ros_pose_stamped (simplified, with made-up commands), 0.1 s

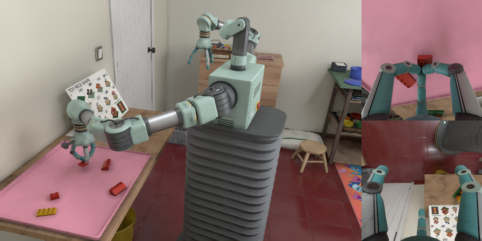R 327 -427 332, 0 0 -100, 35 94 0, 142, tips 0 -82 147, 71 41 147, -71 41 147. L 557 372 54, 0 0 -100, 93 37 0, 4, tips 0 10 132, 9 -5 132, -8 -5 132. Base. Camera -251 1230 777, 36 -83 -42, -91 -41 3
right_pose: {position: {x: 0.3271, y: -0.4268, z: 0.3316}, orientation: {x: 0.178, y: 0.984, z: -0.002, w: 0.000}}
right_gripper: {position: 0.1421}
right_thumb: {thumb_x: 0.0000, thumb_y: -0.0818, thumb_z: 0.1467}
right_index: {index_x: 0.0707, index_y: 0.0408, index_z: 0.1467}
right_middle: {middle_x: -0.0707, middle_y: 0.0408, middle_z: 0.1467}
left_pose: {position: {x: 0.5568, y: 0.3717, z: 0.0544}, orientation: {x: -0.563, y: -0.826, z: 0.002, w: 0.001}}
left_gripper: {position: 0.0040}
left_thumb: {thumb_x: 0.0000, thumb_y: 0.0100, thumb_z: 0.1323}
left_index: {index_x: 0.0093, index_y: -0.0055, index_z: 0.1323}
left_middle: {middle_x: -0.0079, middle_y: -0.0048, middle_z: 0.1320}
base: {forward: 0.0000, left: 0.0000, turn_left: 0.000}

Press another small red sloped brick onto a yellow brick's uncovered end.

right_pose: {position: {x: 0.3272, y: -0.4271, z: 0.3314}, orientation: {x: 0.178, y: 0.984, z: -0.002, w: 0.000}}
left_pose: {position: {x: 0.5669, y: 0.2971, z: 0.0930}, orientation: {x: -0.427, y: -0.904, z: 0.002, w: 0.001}}
left_gripper: {position: 0.0000}
left_thumb: {thumb_x: 0.0000, thumb_y: 0.0052, thumb_z: 0.1292}
left_index: {index_x: 0.0033, index_y: -0.0014, index_z: 0.1281}
left_middle: {middle_x: -0.0029, middle_y: -0.0017, middle_z: 0.1279}
base: {forward: 0.0000, left: 0.0001, turn_left: 0.000}
